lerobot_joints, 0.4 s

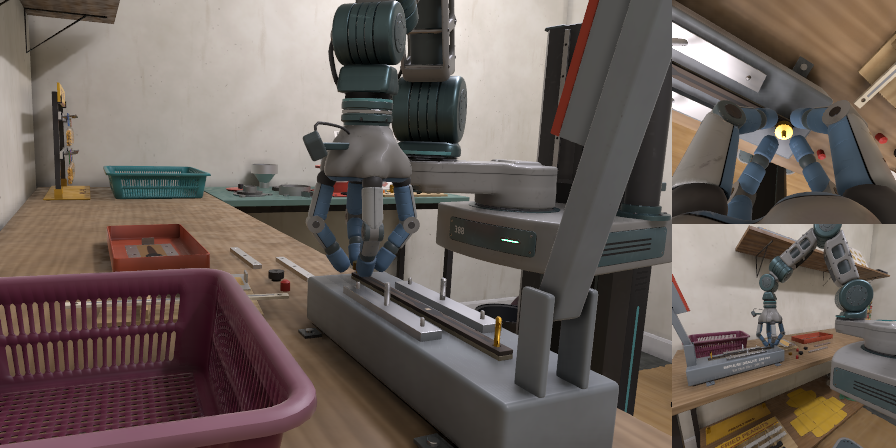R joints 25 -60 16 119 0 45 150, 482 124 88, 0 0 -100, -41 -91 0, 27, tips 0 -23 157, 23 0 157, 0 23 157, -23 0 157. Torso joints 534. Camera 871 664 230, -54 -83 -15, -84 54 3
{"j1.pos": 24.6, "j2.pos": -60.0, "j3.pos": 15.9, "j4.pos": 119.2, "j5.pos": -0.2, "j6.pos": 45.1, "j7.pos": 149.9, "grip.pos": 17, "thumb_x.pos": 0.0, "thumb_y.pos": -23.0, "thumb_z.pos": 157.5, "index_x.pos": 23.1, "index_y.pos": 0.0, "index_z.pos": 157.5, "middle_x.pos": 0.0, "middle_y.pos": 22.7, "middle_z.pos": 157.1, "ring_x.pos": -22.8, "ring_y.pos": 0.0, "ring_z.pos": 157.0, "t1.pos": 533.5}

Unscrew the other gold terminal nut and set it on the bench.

{"j1.pos": 24.8, "j2.pos": -60.3, "j3.pos": 16.0, "j4.pos": 119.1, "j5.pos": -0.2, "j6.pos": 45.1, "j7.pos": 146.6, "grip.pos": 10, "thumb_x.pos": 0.0, "thumb_y.pos": -15.9, "thumb_z.pos": 157.6, "index_x.pos": 16.3, "index_y.pos": 0.0, "index_z.pos": 157.6, "middle_x.pos": 0.0, "middle_y.pos": 17.3, "middle_z.pos": 157.2, "ring_x.pos": -17.3, "ring_y.pos": 0.0, "ring_z.pos": 157.1, "t1.pos": 533.5}
